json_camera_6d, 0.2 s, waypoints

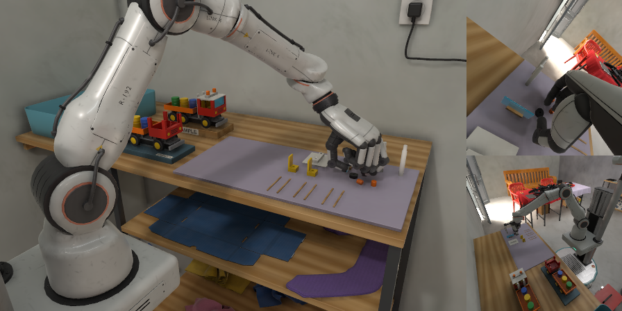R 313 50 972, 3 92 40, 86 18 -48, 17, tips 25 39 155, 24 94 157, 9 62 106, -14 58 93, -30 55 85. Base. Camera 465, -3 -92 -40
{"arm": {"position": [0.313, 0.050, 0.972], "rotation": [0.513, -0.353, 0.783, 0.858, 0.179, -0.481], "gripper": 0.017, "thumb": [0.025, 0.039, 0.155], "index": [0.024, 0.094, 0.157], "middle": [0.009, 0.062, 0.106], "ring": [-0.014, 0.058, 0.093], "little": [-0.030, 0.055, 0.085]}, "base": [0.000, 0.000, 0.000]}

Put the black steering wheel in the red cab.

{"arm": {"position": [0.314, 0.056, 0.979], "rotation": [0.512, -0.358, 0.781, 0.858, 0.186, -0.478], "gripper": 0.017, "thumb": [0.025, 0.039, 0.155], "index": [0.024, 0.094, 0.157], "middle": [0.009, 0.062, 0.106], "ring": [-0.014, 0.057, 0.094], "little": [-0.030, 0.056, 0.085]}, "base": [0.000, 0.000, 0.000]}
